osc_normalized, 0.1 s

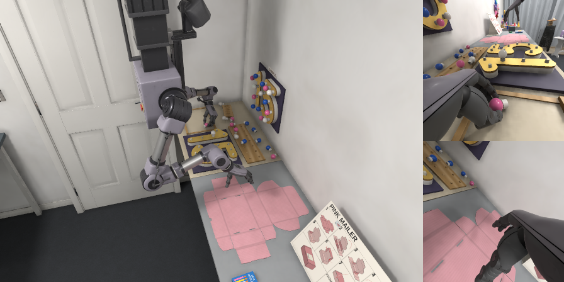R 295 -303 964, 1 -11 -99, 100 8 0, 96, tips 15 -12 123, 26 105 124, 5 106 125, -16 106 122, -40 102 103. L 355 412 824, -44 -22 -87, -44 90 0, 23, tips 15 -27 124, 22 -64 125, 5 -64 125, -12 -41 57, -27 -39 53. Base. Camera -141 -1256 2082, 23 74 -63, 95 -32 -2

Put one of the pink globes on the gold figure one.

[0.000, 0.000, 0.000, 0.000, 0.000, 0.000, -1.00, 0.000, 0.000, 0.000, 0.000, 0.000, 0.000, 0.000, 0.000, 0.000, 0.000, 0.000, 0.000, 0.000, 0.000, 0.000, 0.007, -0.018, 0.043, 0.032, -0.062, -0.001, 0.84, 0.000, 0.000, 0.000, 0.000, 0.000, 0.000, 0.000, 0.000, 0.000, 0.000, 0.000, 0.000, 0.000, 0.000, 0.000, 0.000, 0.000, 0.000]
